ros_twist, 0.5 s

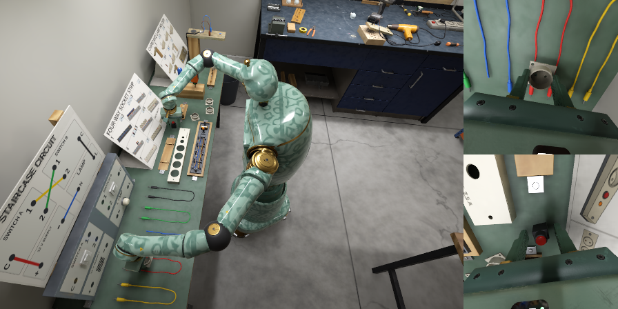R 574 -162 22, 1 -1 -100, 98 19 1, 49. L 521 570 59, 0 0 -100, 8 100 0, 41. Base. Camera 219 722 1085, 0 -56 -83, -99 -8 6

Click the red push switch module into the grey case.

right_twist: {linear: {x: 0.000, y: 0.002, z: 0.001}, angular: {x: 0.00, y: 0.00, z: 0.00}}
right_gripper: {position: 0.000}
left_twist: {linear: {x: 0.000, y: 0.000, z: 0.000}, angular: {x: 0.00, y: 0.00, z: 0.00}}
left_gripper: {position: 0.031}
cmd_vel: {linear: {x: 0.000, y: 0.000}, angular: {z: 0.000}}
